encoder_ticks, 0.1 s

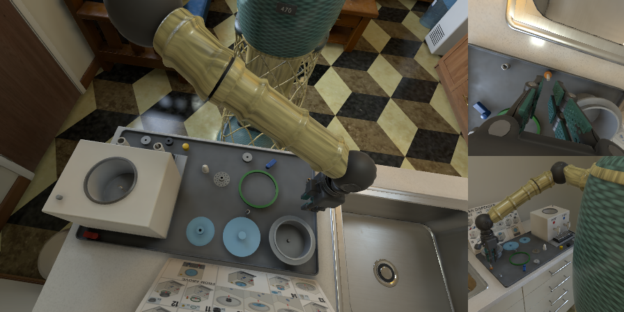R joints 97 3 64 91 98 65 -12, 671 212 68, 0 -1 -100, 99 11 0, 21. Torso joints 811. Base. Camera 919 -3 708, -46 -6 -88, -24 97 6
3155,2084,2780,3078,3157,2789,1910,21,811,0,0,2048

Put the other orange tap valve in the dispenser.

3146,2081,2772,3075,3149,2781,1912,21,811,0,0,2048
